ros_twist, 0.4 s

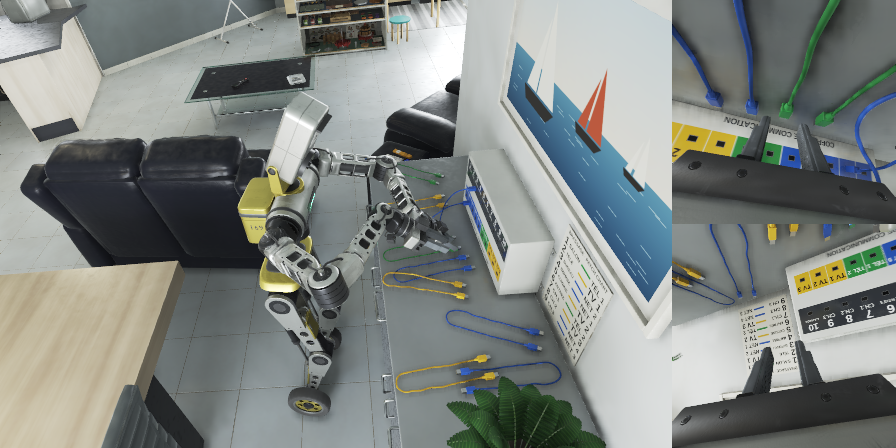R 537 -160 1202, 87 0 -49, 0 100 -1, 30. L 586 70 977, 68 20 -71, -30 96 -1, 37. Base. Camera 451 -1068 2114, -18 72 -67, 98 15 -10

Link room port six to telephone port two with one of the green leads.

right_twist: {linear: {x: 0.000, y: 0.000, z: 0.000}, angular: {x: 0.00, y: 0.00, z: 0.00}}
right_gripper: {position: 0.030}
left_twist: {linear: {x: 0.002, y: -0.001, z: -0.044}, angular: {x: 0.00, y: 0.00, z: 0.00}}
left_gripper: {position: 0.037}
cmd_vel: {linear: {x: 0.000, y: 0.000}, angular: {z: 0.000}}
